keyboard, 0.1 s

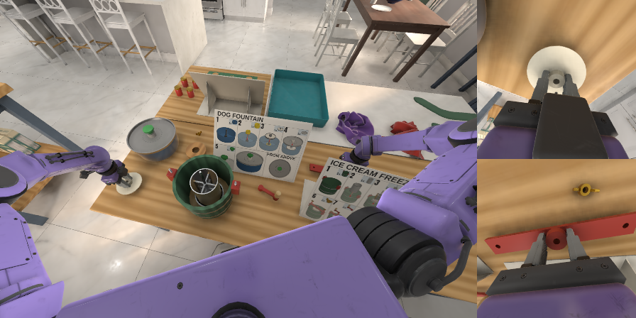R 512 701 373, -1 100 0, 97 1 -25, 40. L -530 696 314, -1 100 0, 15 0 -99, 31. Base. Head -16 58. Camera 737, 0 84 54, 100 0 0

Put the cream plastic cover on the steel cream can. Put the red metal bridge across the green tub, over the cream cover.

R> d1 r21 w1 x10 L> d2 r22 x10
